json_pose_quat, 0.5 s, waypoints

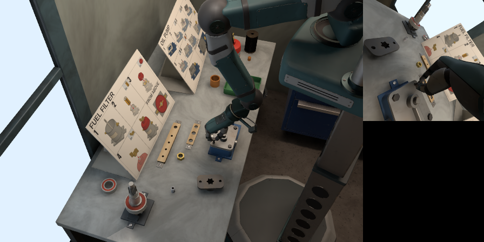R 317 191 88, 9 -7 -99, 73 69 2, 1, tips 15 36 124, 16 60 125, 7 45 62. Camera -69 938 1207, 37 -52 -77, -83 -56 -2
{"arm": {"position": [0.317, 0.191, 0.088], "rotation": [0.057, 0.395, 0.917, -0.013], "gripper": 0.001, "thumb": [0.015, 0.036, 0.124], "index": [0.016, 0.060, 0.125], "middle": [0.007, 0.045, 0.062]}}

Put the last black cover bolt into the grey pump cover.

{"arm": {"position": [0.317, 0.191, 0.078], "gripper": 0.000, "thumb": [0.016, 0.046, 0.121], "index": [0.017, 0.050, 0.122], "middle": [0.006, 0.045, 0.062]}}
